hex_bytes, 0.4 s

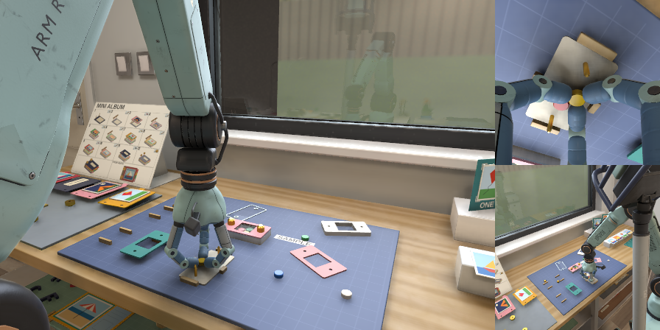R -83 324 525, 0 100 -1, -88 0 48, 13, tips 0 -15 132, 13 7 132, -12 7 133. Base. Camera 338, 0 26 97, 100 0 0

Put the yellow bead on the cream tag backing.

801801821800800800EF980080080080E7FC806800800800800800800
